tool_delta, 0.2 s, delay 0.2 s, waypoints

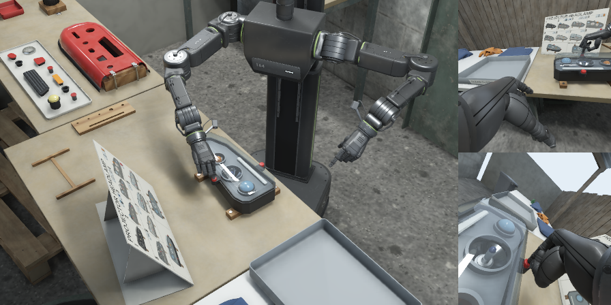R -82 1220 1245, 18 95 -27, 31 -32 -89, 0, tips 18 37 68, 14 40 104, 5 37 62, -8 33 55, -19 33 51. L 312 1193 1301, -50 84 23, 42 0 91, 60, tips 13 11 103, 13 -87 104, 5 -37 62, -8 -33 56, -18 -32 50. Base. Camera 1311, -2 67 74, 100 3 0

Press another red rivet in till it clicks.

R501505485501499500500t501501500i500500500m500500500r500500500l500500500 L501501499501499500500t500500500i500499500m500500500r500500501l499500501 B500500500
